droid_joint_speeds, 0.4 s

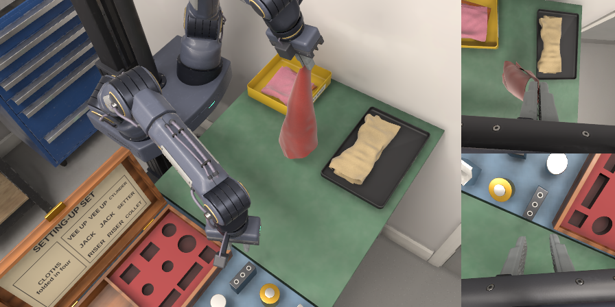R joints -7 47 -30 51 2 82 47, 609 -323 182, 0 0 -100, -86 -50 0, 31. L joints -51 44 -36 44 -16 100 105, 534 66 395, 21 30 -93, 98 -7 20, 2. Torso joints 525. Camera 889 -548 1091, -41 38 -83, 78 62 -10

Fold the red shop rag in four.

[0.00, 0.00, 0.00, 0.00, 0.00, 0.00, 0.00, 0.72, -0.09, -0.14, 0.06, 0.24, -0.13, -0.20, -0.37, 1.00, 0.000]
